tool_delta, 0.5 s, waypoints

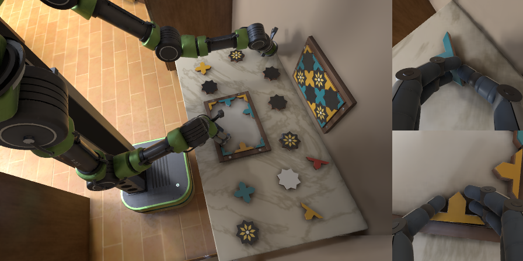R 15 799 377, 55 83 9, 43 -18 -89, 26, tips 0 -24 145, 12 17 146, -12 22 148. L 233 810 827, 5 74 67, 85 31 -41, 0, tips 0 8 144, 12 -4 144, -12 -12 146. Camera 1670, -11 89 44, 99 12 0

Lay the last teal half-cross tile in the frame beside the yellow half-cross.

R497499495500500500501t500500500i500499500m500499500 L469491476461519547500t500498499i500497501m500508497
